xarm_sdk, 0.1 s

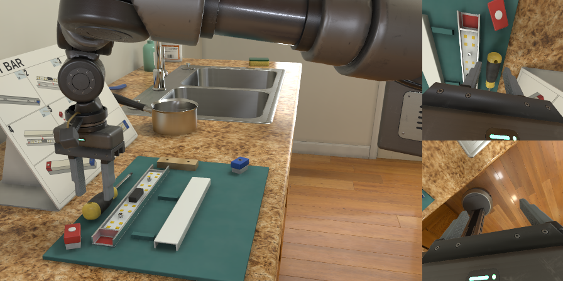R 409 -376 312, 0 0 -100, 0 -100 0, 110. L 561 376 59, 0 0 -100, 96 28 0, 47. Camera -13 859 427, 52 -78 -35, -83 -55 0
right.set_servo_cartesian([409.1, -376.4, 312.3, -180.0, 0.0, -0.1])
right.set_gripper_position(850)
left.set_servo_cartesian([560.6, 376.1, 59.3, -180.0, 0.1, 106.3])
left.set_gripper_position(361)

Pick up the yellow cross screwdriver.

right.set_servo_cartesian([409.1, -376.0, 312.5, -180.0, 0.0, -0.2])
left.set_servo_cartesian([563.0, 376.4, 55.1, -179.9, 0.1, 111.3])
